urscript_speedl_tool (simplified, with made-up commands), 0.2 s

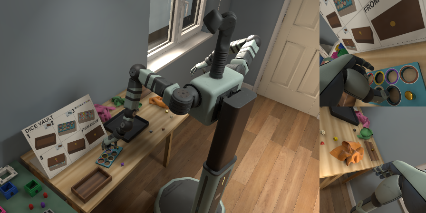R 362 982 1644, -2 100 -1, -100 -2 8, 81, tips 13 -10 103, 18 89 104, 3 90 105, -11 90 102. L -205 1139 1033, -1 100 0, 97 1 24, 36, tips 12 -7 104, 13 -75 106, 5 -36 62, -8 -34 55. Base. Camera 1194, 5 62 79, 100 -8 0

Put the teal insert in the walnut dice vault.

right: speedl(in_tool([0.000, 0.000, 0.000, 0.00, 0.00, 0.00]), a=5)
right: rq_move(0)
right: set_thumb([0.000, 0.000, 0.000])
right: set_index([0.000, 0.000, 0.000])
right: set_middle([0.000, 0.000, 0.000])
right: set_ring([0.000, 0.000, 0.000])
left: speedl(in_tool([-0.011, -0.002, 0.014, 0.00, 0.00, -0.11]), a=5)
left: rq_move(168)
left: set_thumb([0.000, 0.000, 0.000])
left: set_index([0.000, 0.023, 0.001])
left: set_middle([0.000, 0.000, 0.000])
left: set_ring([0.000, 0.000, 0.000])
set_base([0.000, 0.000, 0.00])
